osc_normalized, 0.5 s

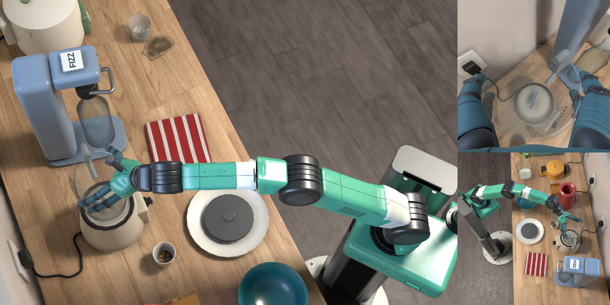R 372 -733 299, 10 -76 -64, -99 -13 0, 126, tips 19 -83 141, 18 80 144, -18 72 147, -18 -80 144. Camera 873 -166 1870, -41 -18 -89, -46 89 3

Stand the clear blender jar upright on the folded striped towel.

[0.001, 0.002, 0.007, 0.000, 0.000, 0.000, -0.91, 0.000, 0.192, 0.061, 0.000, -0.283, 0.053, 0.000, -0.278, 0.027, 0.000, 0.287, 0.048]
